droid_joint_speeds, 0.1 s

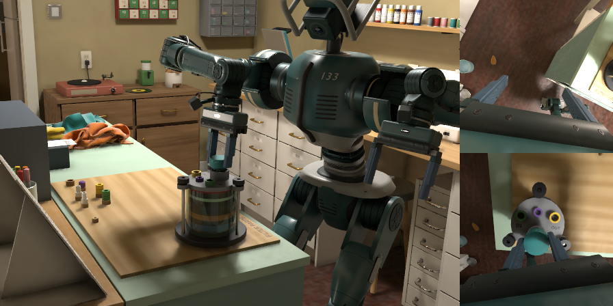R joints 107 16 -97 96 -82 85 -102, 448 -4 194, 14 0 -99, 2 -100 0, 46. L joints 130 97 -108 127 -91 92 -150, 359 407 220, 34 0 -94, 0 -100 0, 110. Torso joints 353. Base. Camera 1332 928 575, -67 -69 -27, -72 70 2

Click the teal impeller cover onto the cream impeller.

[-0.05, 0.00, -0.03, 0.02, -0.05, -0.04, 0.02, 0.69, 0.00, 0.00, 0.00, 0.00, 0.00, 0.00, -0.01, 0.00, -0.001, 0.000, 0.000, 0.00]
